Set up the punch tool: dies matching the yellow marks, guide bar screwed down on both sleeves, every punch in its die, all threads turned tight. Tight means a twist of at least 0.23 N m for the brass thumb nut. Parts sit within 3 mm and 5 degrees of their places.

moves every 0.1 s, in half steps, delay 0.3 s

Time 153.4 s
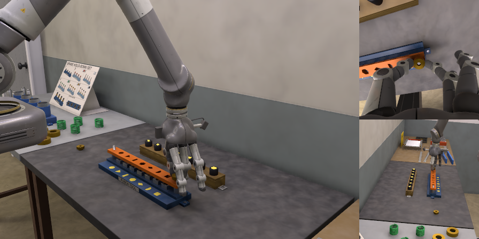C516 R500607480500600500515500401025t500475676i530595676m500522678r470595676e444457489

R500498500498604499500
R500498500500604500500
R500498500500602500500
R500498500500602500500
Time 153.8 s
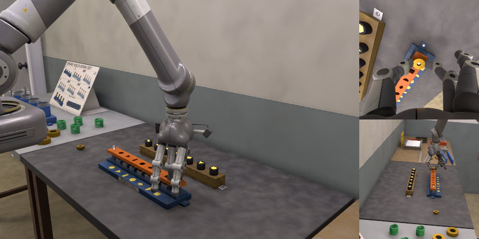C516 R500607480500600499447500415025t500475676i530595676m500523678r470595676e442461500

R500498500500604500500
R500498500500604500500
R500498500500604500500e485534544
R500498500500604500500
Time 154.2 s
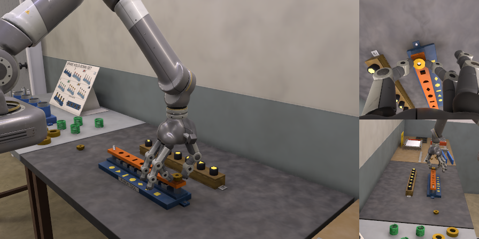C516 R500607480500600500402500479025t500475676i530595676m500523678r470595676e439467511

R500498500500594500500t500504499m500493498
R500498500500572500500t500501500m500499500
R500498500500546500500t500499500m500501500e489528530
R500498500500520500500t500497500m500503500
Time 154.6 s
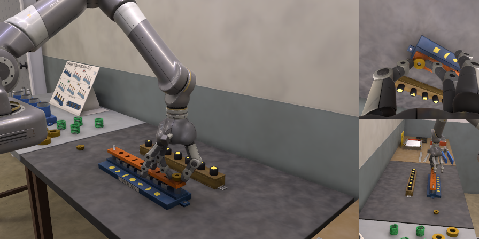C516 R500607480500600500415499553025t500475676i530595676m500523678r470595676e436476521

R500500500t500496500m500503500
R500500500500500500500t500496500m500504500
Rt500496500i500510495r500510495
Ri500517491r500520489
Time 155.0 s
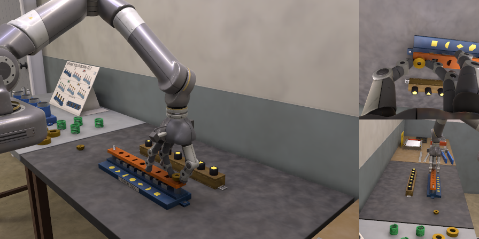C516 R500607480500600501429500570031t500472676i530595676m500526678r470595676e434479525

R498502499499492502500i500517491r500518490
R498502499499478502500i500516489r500519488
R498500499500454500500i500514489
R498500499500424500500i500511491r500509493
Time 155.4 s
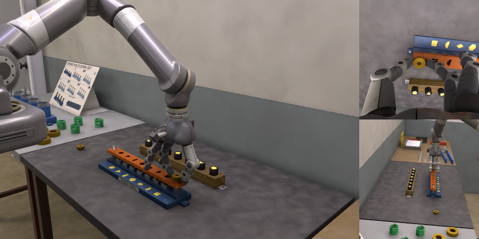C516 R500607480499600500427499568037t500469676i530609669m500529678r470610668e435479525

R498500499500402500500r500504496
R500498500500394500500i500504497
R500498500500394500500r500504496
R500500500500394500500r500503497
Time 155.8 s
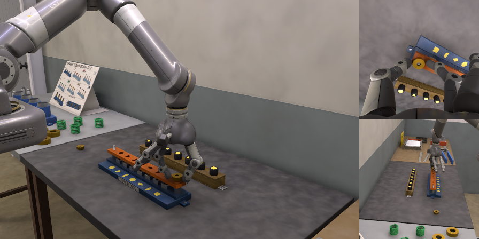C516 R500607480499600500402499521037t500469676i530623658m500529678r470622660e436473519

R500500500500394500500r500503497
R500498500500394500500r500503497
R500498500500396500500r500503497e515468441
R500500500502396501500r500503497
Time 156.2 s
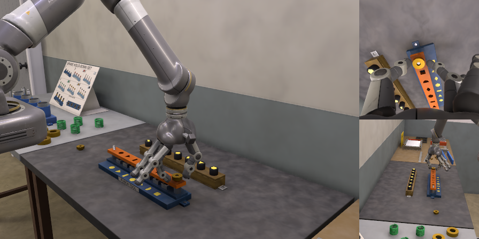C516 R500607480500600499418499443037t500469676i530625657m500529678r470620661e439465508

R501500498502394501500
R500500500500396500500r500506494
R499498502500396500500
R500498500500396500500
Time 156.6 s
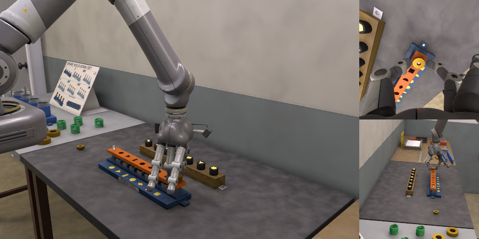C516 R500607480500600500496500400037t500469676i530625657m500529678r470617663e443459496

R501500498500396500500
R498500499500394500500
R500500500500394500500
R500500500502396501500
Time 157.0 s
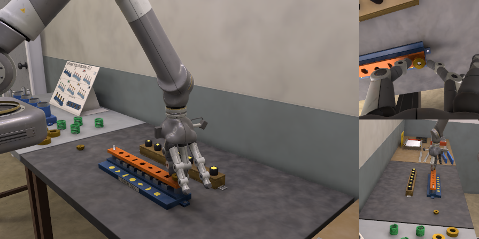C516 R500607480501600499570499429037t500469676i530625657m500529678r470619662e445456486

R500500500501396503500
R501500498499396502500
R500500500500394500500
R500500500500394500500
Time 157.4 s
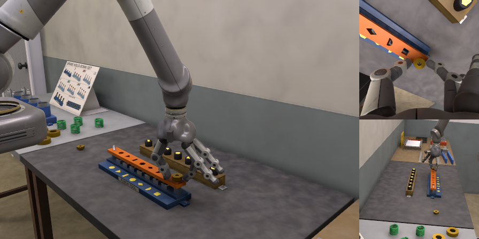C516 R500607480500600500600500492037t500469676i530625657m500529678r470619662e447454476

R498498499500396500500
R500500500500396500500
R500500500500396500500
R500500500500394500500
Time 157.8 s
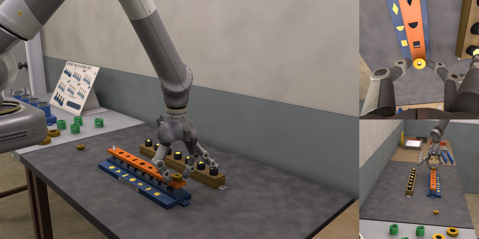C516 R500607480500600500574500568037t500469676i530625657m500529678r470619662e449454467

R500500500500394500500t500506500m500494500
R500500500499396502500
R500500500499406502500
R500500500502426501500t500506500m500498500
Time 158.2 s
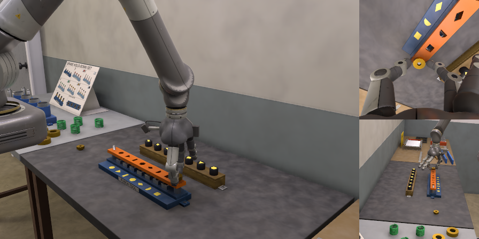C516 R500607480500600500501500600036t500469676i530625657m500528678r470619662e451454458

R498500499502462501500t500503499i500499501m500496499
R498500499500510500500t500505498i500495504m500490497r500503497
R499502502500554500500t500508497i500493506m500485495r500499501
R500500500500584500500t500508497i500493506m500485495r500495504
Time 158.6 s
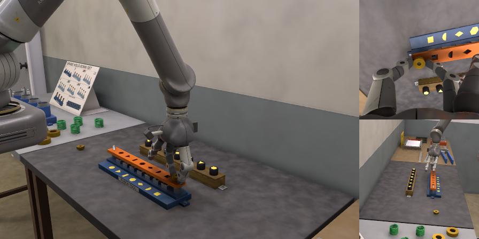C516 R500607480499600500449499586028t500474677i530625657m500525679r470619662e453456452

R500500500500600500500t500509497i500492506r500494505
R500500500500604500500i500492506r500494505
R500498500500604500500i500492506r500494504
R498498499500604500500i500492505
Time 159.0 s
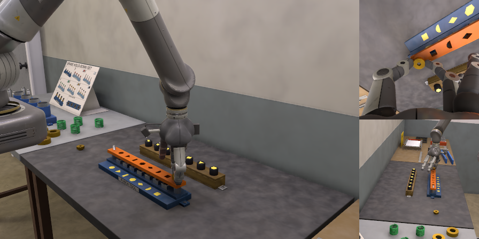C516 R500607480500600501513499599025t500475676i530616664m500523678r470614666e451455458

R498500499500604500500i500492505r500496502
R500500500500604500500i500492505m500486495r500495503
R501498498500604500500i500492505r500495503
R498498499499604502500i500493504r500494503
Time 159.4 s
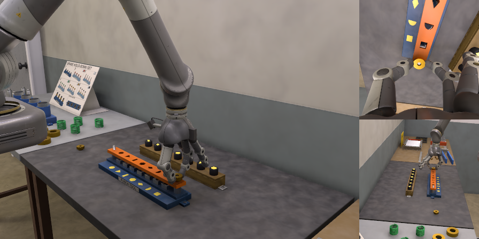C516 R500607480500600501574499567025t500475676i530607670m500523678r470608670e450454467

R498498499499604502500
R498498499498604499500
R498498499498602499500r500496502
R498498499500602500500
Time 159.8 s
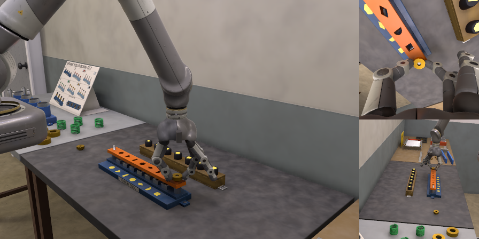C516 R500607480500600501600500492025t500475676i530599675m500523678r470601674e448454476

R498498499500604500500
R498498499500604500500i500499500r500497501
R498498499500604500500
R498498499500604500500
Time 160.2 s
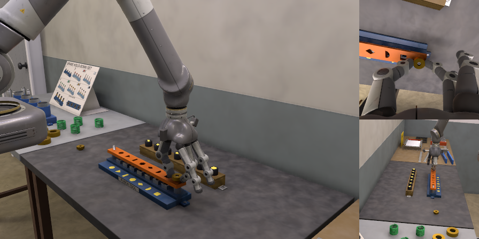C516 R500607480500600500556500417025t500475676i530599675m500523678r470598675e445456486

R498498499500604500500i500497501r500499500
R498498499500604500500
R498498499500604500500
R498498499500602500500
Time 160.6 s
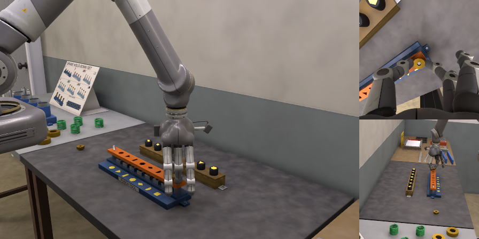C516 R500607480500600500478500402025t500475676i530596676m500523678r470595676e443459496

R498498499499602502500
R498498499499604502500
R497498501498604499500
R498498499498604499500e485530544
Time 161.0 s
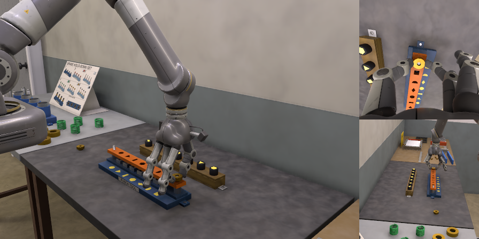C516 R500607480500600500421500439025t500474676i530595676m500523678r470595676e440465507

R500498500500604500500
R500498500500604500500
R500498500500594500500t500505499m500492498
R500498500500572500500t500501500m500499500
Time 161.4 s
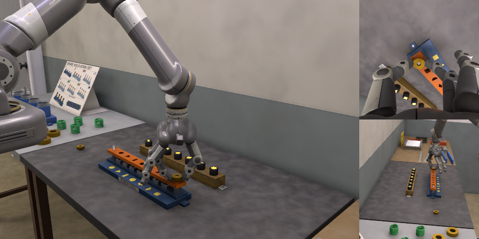C516 R500607480499600500401499515025t500474676i530595676m500523678r470595676e437472517

R500498500500546500500t500498500m500501500
R500498500500520500500t500497500m500502500
R500498500500504500500t500496499m500503499
Rt500496500i500507497m500505500r500507497
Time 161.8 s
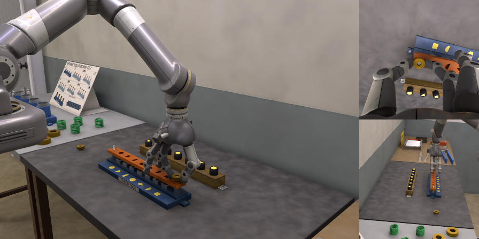C516 R500607480499600500425499566028t500473676i530595676m500524679r470595676e435479524

Ri500516491m500504500r500516491
Rt500498500i500517491r500517491
R498502499500494500500i500516490r500516490
R498502499500480500500i500515489r500514490
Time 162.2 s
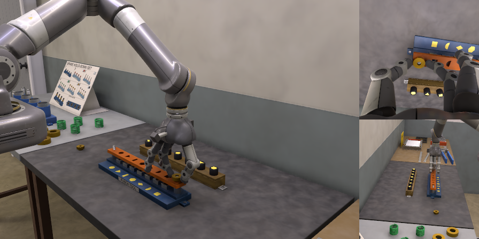C516 R500607480499600500426499567035t500470676i530601674m500528678r470601673e435479525

R500500500500458500500i500512491r500512491
R500500500500428500500r500509493
R500500500500408500500i500504496r500505496
R500500500500402500500
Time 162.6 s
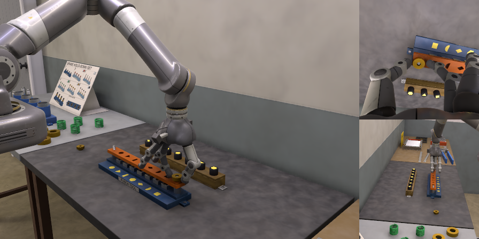C516 R500607480499600500416499554037t500469676i530620661m500529678r470620661e435477523

R500498500500400500500i500503497
R500498500500402500500
R500500500500402500500i500505496
R500500500500402500500i500505496
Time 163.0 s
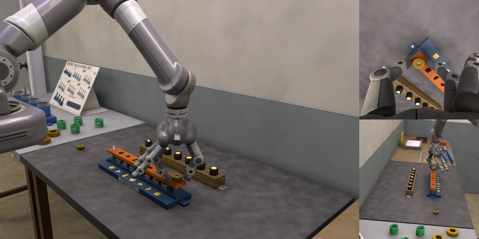C516 R500607480499600500401499483037t500469676i530620661m500529678r470625657e438469514

R500500500500402500500
R500500500500402500500i500501499
R500498500502402501500i500501499
R498498499502402501500e515476446
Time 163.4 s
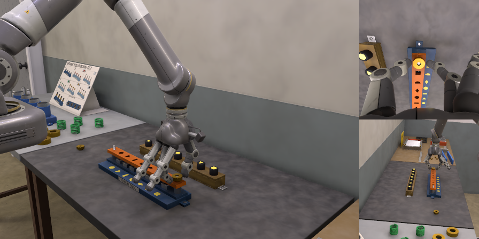C516 R500607480500600499440499420037t500469676i530624658m500529678r470625657e440463504

R500500500500402500500
R500500500500402500500
R500500500500404500500
R500498500500404500500
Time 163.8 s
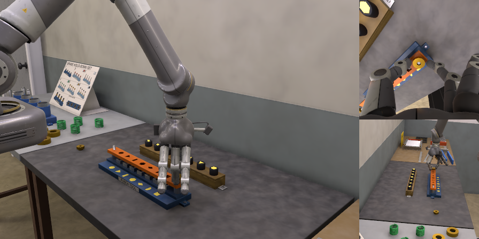C516 R500607480500600499522499402037t500469676i530623658m500529678r470625657e443458493

R500498500500402500500
R500500500500402500500
R498500499500402500500t500505500m500495500
R500500500500402500500
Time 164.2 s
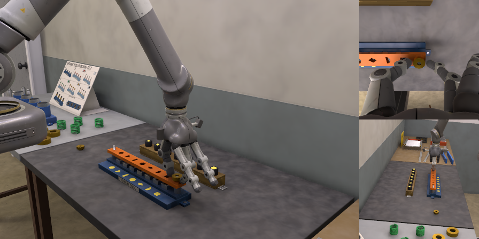C516 R500607480501600500577499437037t500469676i530623658m500529678r470625657e446455484

R500500500501412503500t500505500m500495500
R500500500499432502500t500505500m500495500
R500500500500468500500t500505500m500499500
R498500499500514500500t500502500i500501499m500496499
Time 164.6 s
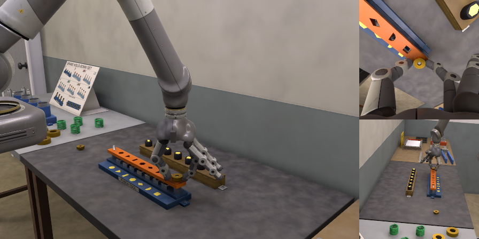C516 R500607480501600500600499505029t500473676i530623658m500525678r470625657e448454475

R500500500500554500500t500504498i500499501m500491497r500497502
R500500500500586500500t500507497i500494505m500485495r500493506
R500500500500602500500i500491507r500492507
R500500500500606500500t500509497i500491507m500486495r500492506
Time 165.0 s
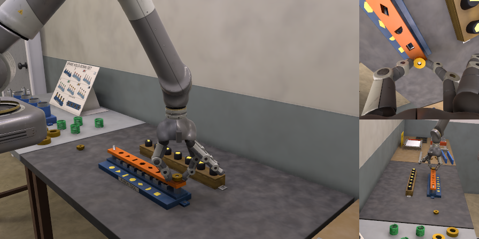C516 R500607480501600500600499501027t500474676i530623659m500524678r470624658e448454476

R500500500500606500500i500492506r500492506
R500498500500606500500i500492505r500492506
R500498500500606500500i500492505r500492505
R500500500500604500500i500492505r500492505
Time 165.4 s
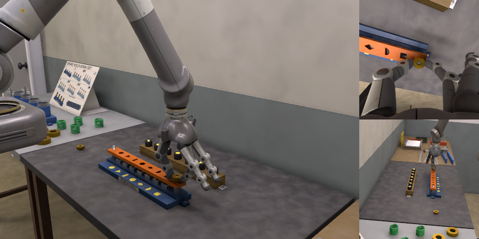C516 R500607480500600500570500429025t500475676i530613666m500522678r470614666e446456485

R500498500498604499500i500492505r500496503
R500498500498606499500i500493504r500494503e486516546
R500498500500606500500
R500498500500604500500r500501499
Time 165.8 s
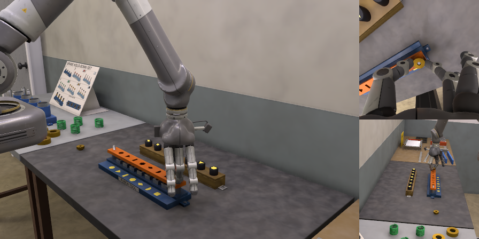C516 R500607480500600500496500400025t500475676i530604672m500522678r470606671e443459496

R500498500498606499500
R500498500498606499500i500498501
R499500497500606500500
R499498497500606500500
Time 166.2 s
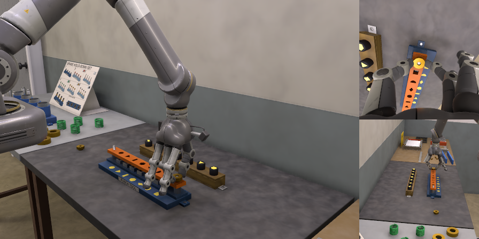C516 R500607480500600500424499435025t500475676i530600675m500522678r470600675e440464507

R498498499500604500500
R499498497500604500500
R499498497500596500500t500505499m500493498r500503498
R498498499498574499500t500501500m500499500r500501500
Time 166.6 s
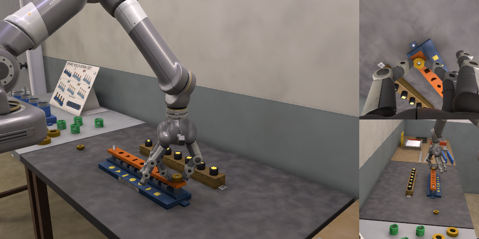C516 R500607480500600500401500511025t500475676i530598675m500522678r470603674e437472518

R498498499500548500500t500499500m500501500
R498498499500522500500t500497500m500502500
R499500497t500497499m500504499
Rt500496500m500504500
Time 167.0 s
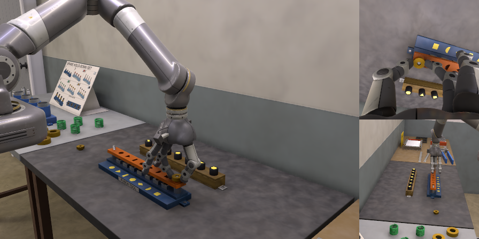C516 R500607480500600500423500563027t500473676i530598675m500523678r470603674e434479525

Rt500497500i500505497m500504500r500503498
Ri500515491r500512492
R500500500500492500500i500516490r500513491
R501500503500480500500t500499500i500516489r500511492
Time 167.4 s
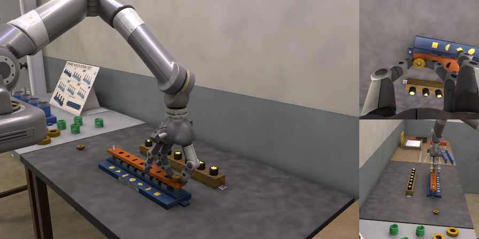C516 R500607480500600500424500565034t500470676i530599675m500528678r470604673e434480525

R502500501500456500500t500499500i500514490r500507495
R502500501500426500500i500511492r500505496e512464464
R500498500499406502500i500507494r500505496
R500498500500400500500r500507494
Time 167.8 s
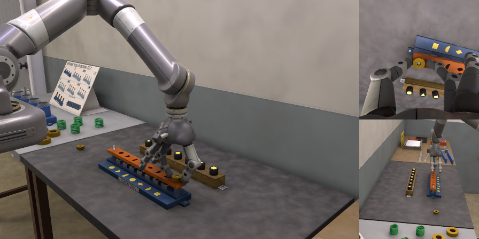C516 R500607480500600500414500551037t500469676i530617663m500529678r470615665e435478523

R500500500500400500500i500501499
R498500499500402500500i500505496r500505496
R500498500500402500500i500505496
R500498500500400500500i500503497
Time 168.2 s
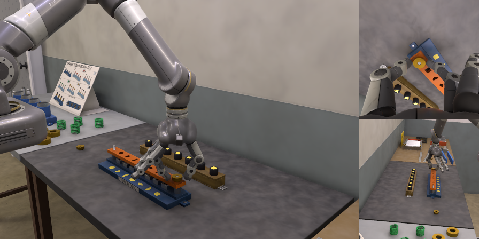C516 R500607480500600499402500478037t500469676i530621660m500529678r470622659e438469514

R500500500500400500500
R500500500500400500500r500502498
R500500500500400500500i500503497
R500500500500402500500
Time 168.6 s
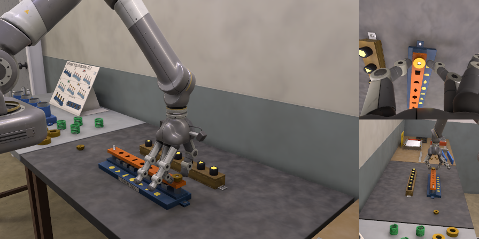C516 R500607480500600499445500416037t500469676i530623658m500529678r470623658e441462503

R500500500500400500500
R500498500499400502500
R498498499499402502500i500503497
R500500500502402501500
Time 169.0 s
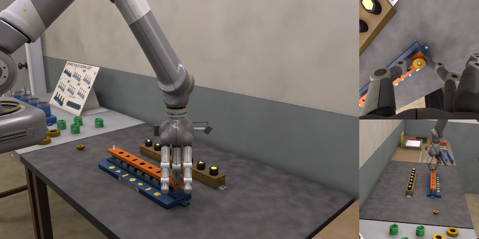C516 R500607480501600499519499402037t500469676i530623659m500529678r470623659e443458493

R498500499502400501500
R501500498500400500500
R500500500499414497500t500505500i500502498m500495500r500502498
R500500500500444496500
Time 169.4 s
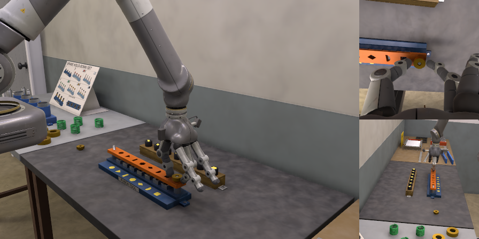C516 R500607480501600500582500443037t500469676i530622659m500529678r470623659e446455483

R498500499500470496500m500495500
Rt500505500i500503497m500495500
Rt500505500m500495500
R500500500t500504499m500494498
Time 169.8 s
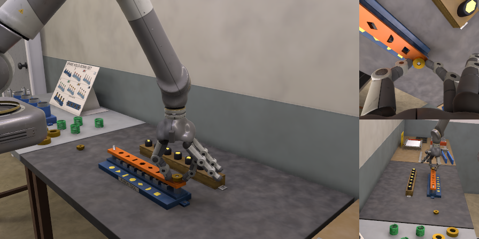C516 R500607480504600500599496489028t500473676i530621660m500524678r470622659e446454478

Rt500514495i500501499m500477491r500499500
R500502500500510500500t500523490i500497503m500464482r500495504
R500500500500530500500i500493505r500492506
R500500500498554499500t500523491i500492506m500466484r500493505
R500500500498578499500i500492506r500496503
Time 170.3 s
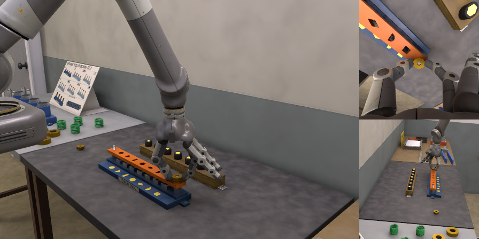C516 R500607480504600500599496487024t500475676i530620661m500522678r470620661e446454478

R500498500500588500500t500522491i500492505r500499501
R500500500500580500500i500493505
R500500500500564500500i500496503r500501499
R500498500500550500500i500496502
